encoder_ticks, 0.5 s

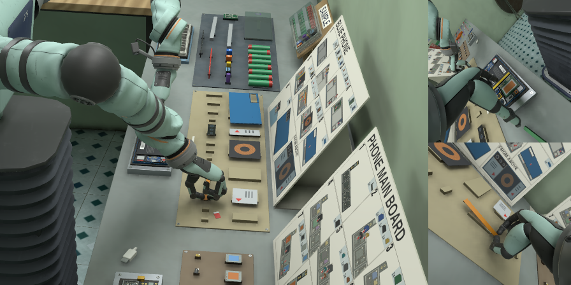R joints 105 57 -121 115 -157 56 -84, 515 -179 6, 0 1 -100, 100 -2 0, 0, tips 16 30 91, 16 46 91, 5 38 53. L joints 96 60 -97 120 107 -44 -4, 390 76 48, 0 12 -99, -1 99 12, 61, tips 13 11 103, 13 -89 104, 5 -36 62. Torso joints 229. Base. Camera 530 -1356 853, -1 86 -52, 100 4 5
3247,2699,667,3353,263,2690,1087,0,16,30,91,16,46,91,5,38,53,3137,2732,948,3417,3269,1548,2004,61,13,11,103,13,-89,104,5,-36,62,229,0,0,2048

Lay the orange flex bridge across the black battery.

3247,2698,667,3353,263,2691,1088,0,17,37,87,17,42,89,5,38,52,3138,2725,969,3367,3337,1519,1948,61,13,11,104,13,-89,104,5,-37,62,229,0,0,2048
